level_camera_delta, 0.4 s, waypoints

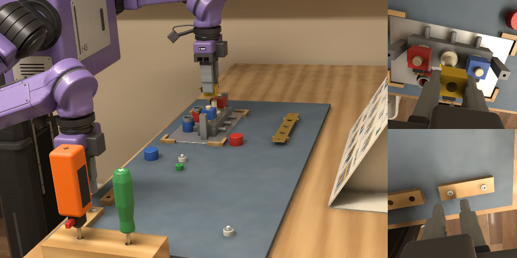R -239 490 1069, 0 100 0, -32 0 -95, 22. L 14 431 1526, 0 100 0, -32 0 -95, 31. Base. Camera 558, -2 34 94, 100 7 0

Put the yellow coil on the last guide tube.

R500500499 L506507505500500499469 B500500500
